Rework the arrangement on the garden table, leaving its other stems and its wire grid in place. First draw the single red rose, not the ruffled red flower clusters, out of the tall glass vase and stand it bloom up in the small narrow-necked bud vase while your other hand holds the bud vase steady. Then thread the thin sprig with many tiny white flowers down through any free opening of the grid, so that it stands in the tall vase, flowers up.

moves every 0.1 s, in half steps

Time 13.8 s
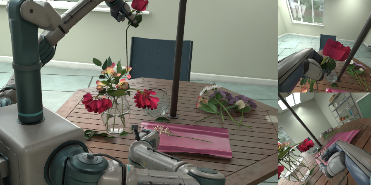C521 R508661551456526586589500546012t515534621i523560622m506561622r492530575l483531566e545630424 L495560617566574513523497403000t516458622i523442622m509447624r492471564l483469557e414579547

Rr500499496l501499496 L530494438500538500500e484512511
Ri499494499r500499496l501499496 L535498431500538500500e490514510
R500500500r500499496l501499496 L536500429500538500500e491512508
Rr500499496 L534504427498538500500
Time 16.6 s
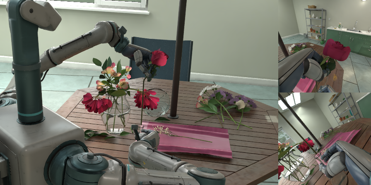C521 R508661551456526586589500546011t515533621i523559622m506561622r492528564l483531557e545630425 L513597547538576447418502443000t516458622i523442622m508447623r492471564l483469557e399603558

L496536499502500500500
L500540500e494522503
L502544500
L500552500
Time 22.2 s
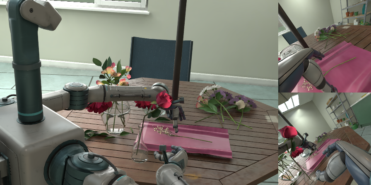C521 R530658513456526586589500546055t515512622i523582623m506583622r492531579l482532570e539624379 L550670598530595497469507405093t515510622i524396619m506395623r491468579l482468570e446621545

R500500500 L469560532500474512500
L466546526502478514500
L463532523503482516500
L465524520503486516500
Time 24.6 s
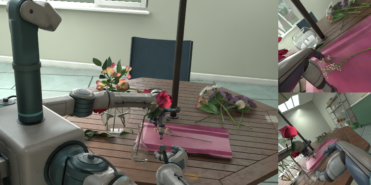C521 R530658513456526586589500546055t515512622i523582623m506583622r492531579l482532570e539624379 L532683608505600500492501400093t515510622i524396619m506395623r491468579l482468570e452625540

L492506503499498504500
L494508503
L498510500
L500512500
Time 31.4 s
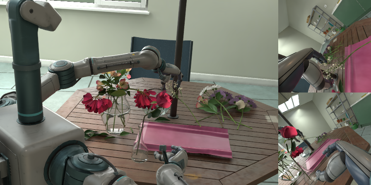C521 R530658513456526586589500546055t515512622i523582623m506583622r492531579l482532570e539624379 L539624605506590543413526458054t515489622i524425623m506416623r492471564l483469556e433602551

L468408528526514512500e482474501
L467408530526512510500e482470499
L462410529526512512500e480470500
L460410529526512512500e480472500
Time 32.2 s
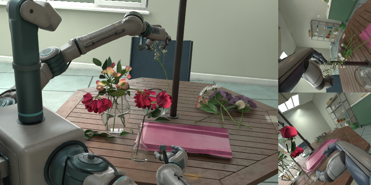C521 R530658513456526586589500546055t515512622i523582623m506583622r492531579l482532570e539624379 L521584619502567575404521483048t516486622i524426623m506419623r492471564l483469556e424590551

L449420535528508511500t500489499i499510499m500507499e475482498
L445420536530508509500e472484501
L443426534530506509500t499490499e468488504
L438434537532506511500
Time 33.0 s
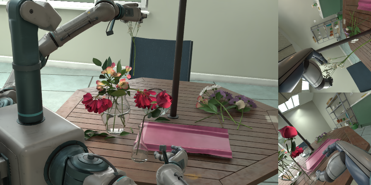C521 R530658513456526586589500546055t515512622i523582623m506583622r492531579l482532570e539624379 L492562633502529596401510499047t515486622i524427623m506420623r492471564l483469556e403589554

L460544501509500503500e441536512
L479544496
L489530498
L496518499
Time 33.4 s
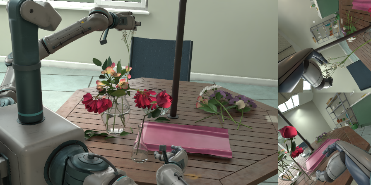C521 R530658513456526586589500546055t515512622i523582623m506583622r492531579l482532570e539624379 L488570633502527596400509499047t515486622i524427623m506420623r492471564l483469556e394595556

L498506498t501490499
hold
hold
L510504498501500506500
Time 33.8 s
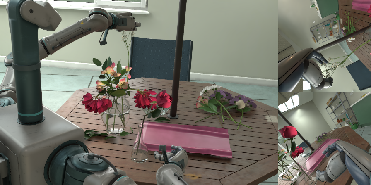C521 R530659513456526586589500546055t515512622i523582623m506583622r492531579l482532570e539624379 L488570633501527596400509499047t515486622i524427623m506420623r492471564l483469556e393595556

L520508499502498512500
L530514497501496518500
L535518494502494522500
L535522492502494522500
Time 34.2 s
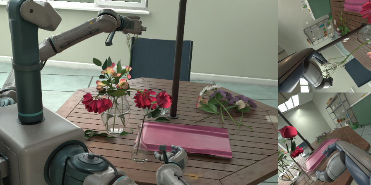C521 R530659513456526586589500546055t515512622i523582623m506583622r492531579l482532570e539624379 L494573632495526596400497496047t515486622i524427623m506420623r492471564l483469556e400592555

L529526491501492520500
L515528491502492512500
L502530489503494506500
L494532489503494504500e491514506
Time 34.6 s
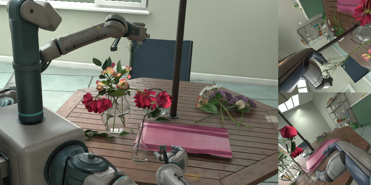C521 R530658513456526586589500546055t515512622i523582623m506583622r492531579l482532570e539624379 L497580630487523596401486490047t515486622i524427623m506420623r492471564l483469556e404592555

L492536487502492502500e491516506
L493542485502490502500e493514505
L493550483503488504500
L493554481503486506500
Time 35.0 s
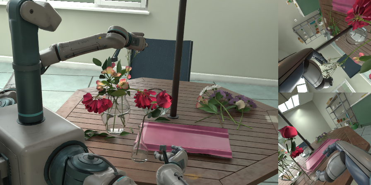C521 R530658513456526586589500546055t515512622i523582623m506583622r492531579l482532570e539624379 L495590626479521595403485482047t515486622i524427623m506420623r492471564l483469556e402595556

L490556479503484506500
L491554481503486504500
L491552485503490504500
L492550487
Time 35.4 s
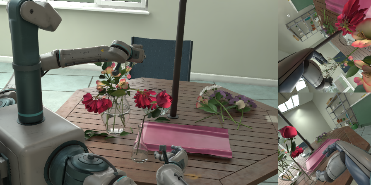C521 R530659513456526586589500546055t515512622i523582623m506583622r492531579l482532570e539624379 L493600623471519594405483474047t515486622i524427623m506420623r492471564l483469556e401597557

L494546491500496502500e493520505
L494546491t502489499i499510499
L495542493
L495536495
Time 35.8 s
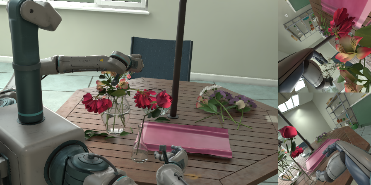C521 R530659513456526586589500546055t515512622i523582623m506583622r492531579l482532570e539624379 L492611621469518593406482472047t516486622i524427623m506420623r492471564l483469556e400601558

L497526494t501489498i499509499
L497514496
hold
L500500500
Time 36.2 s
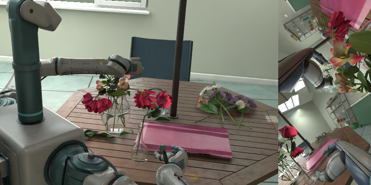C521 R530658513456526586589500546055t515512622i523582623m506583622r492531579l482532570e539624379 L491614620469518593406482472046t516484622i524426623m506420623r492471564l483469556e399602558

Lt500491499i499509499
Lt500494499i499506499m500505499
Lt500498500i500502500m500502500r500500499l500500501
Lt500501500i500499500m500499500r500500501l501500500
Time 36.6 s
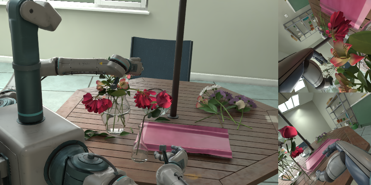C521 R530658513456526586589500546055t515512622i523582623m506583622r492531579l482532570e539624379 L491614620469518593406482472048t516485622i524425623m506419623r492471564l483469556e399602558

Lt500503500i500497500m500497500r499500500l501500500
Lt500505500i500496500m500495500r500500499l501500500
Lt499509500i499487499m500492500r500499504l499500506
Lt499508500m500496500r500499506l499500505
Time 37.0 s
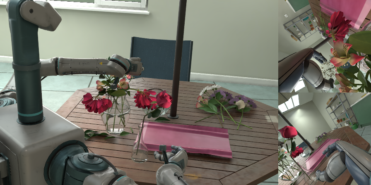C521 R530658513456526586589500546055t515512622i523582623m506583622r492531579l482532570e539624379 L491613620469518593406482472063t516492622i524416623m506412623r492471567l483469559e399602558

Lt499502500i500493500m500499500l499500510
Lt499498500l500500504
Lt500497500i500502500r499499503l500500506
Lm500501500r499499503l500500505
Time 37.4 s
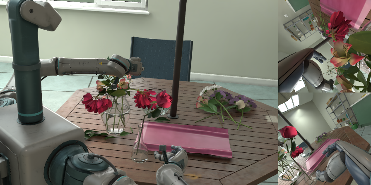C521 R530658513456526586589500546055t515512622i523582623m506583622r492531579l482532570e539624379 L491613620469518593406482472064t515492622i524413623m506413623r492470573l482469565e399602558

hold
Lr500499503l501499502
Lr500499503l501499502
L500498500
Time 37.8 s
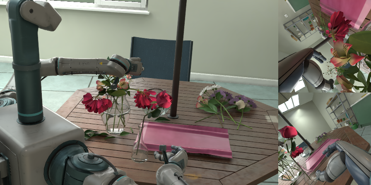C521 R530658513456526586589500546055t515512622i523582623m506583622r492531579l482532570e539624379 L491614620469518593406482472063t515491622i524413623m506413623r491469577l482469568e399602558

L500486500l500499502
L500472500
L502456500
L501444496
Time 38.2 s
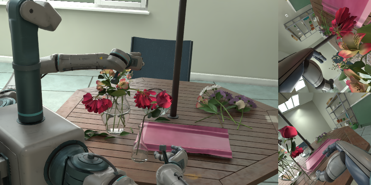C521 R530658513456526586589500546055t515512622i523582623m506583622r492531579l482532570e539624379 L491606620469518593406482472063t515491622i524413623m506413623r491468578l482468570e400600557

L504436489e505484495
L507430483e511482494
L510426474e519476493
L511424470
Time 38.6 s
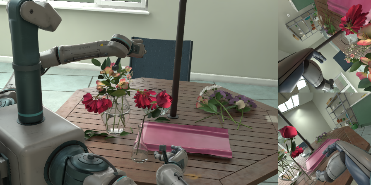C521 R530658513456526586589500546055t515512622i523582623m506583622r492531579l482532570e539624379 L493591615469518593406482472063t515491622i524413623m506413623r491468578l482468570e402595556

L509436472
L507454481
L504476489
hold
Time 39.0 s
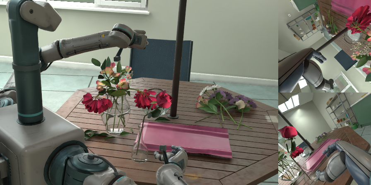C521 R530658513456526586589500546055t515512622i523582623m506583622r492531579l482532570e539624379 L494582612469518593406482472063t515491622i524413623m506413623r491468578l482468570e405590554

hold
hold
hold
hold
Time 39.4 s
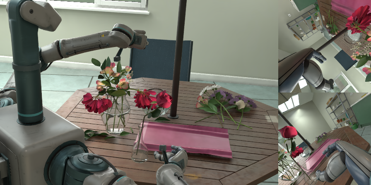C521 R530658513456526586589500546055t515512622i523582623m506583622r492531579l482532570e539624379 L494582612469518593406482472063t515491622i524413623m506413623r491468578l482468570e405590554

hold
hold
hold
hold
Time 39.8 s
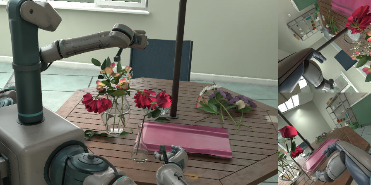C521 R530658513456526586589500546055t515512622i523582623m506583622r492531579l482532570e539624379 L494582612469518593406482472063t515491622i524413623m506413623r491468578l482468570e405590554

hold
hold
hold
hold
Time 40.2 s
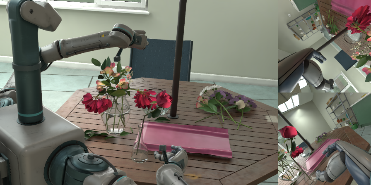C521 R530658513456526586589500546055t515512622i523582623m506583622r492531579l482532570e539624379 L494582612469518593406482472063t515491622i524413623m506413623r491468578l482468570e405590554

hold
hold
hold
hold
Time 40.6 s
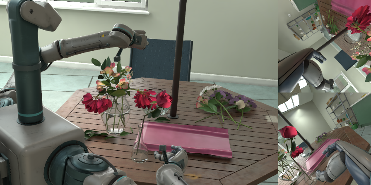C521 R530658513456526586589500546055t515512622i523582623m506583622r492531579l482532570e539624379 L494582612469518593406482472063t515491622i524413623m506413623r491468578l482468570e405590554

done
